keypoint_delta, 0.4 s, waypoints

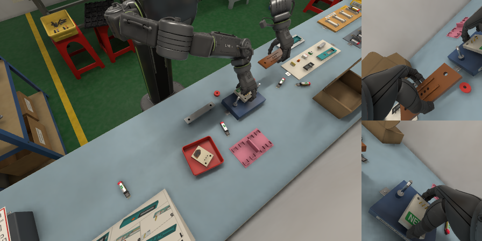R 281 613 455, 0 100 0, 56 0 -83, 68, tips 12 -3 105, 20 78 106, 5 78 105, -8 36 47, -18 35 43. L 427 548 610, 0 100 0, -57 0 82, 45, tips 13 -9 104, 20 -67 105, 6 -67 105, -9 -36 47, -18 -36 43. Base. Camera 675, -1 89 46, 100 1 0

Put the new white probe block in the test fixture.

R499500499509500489493500513t501510502i500494500m500496500r500500500l500500500 L500500500509500488491499513t501485498i500507499m499509498r500500500l500500500 B500500500
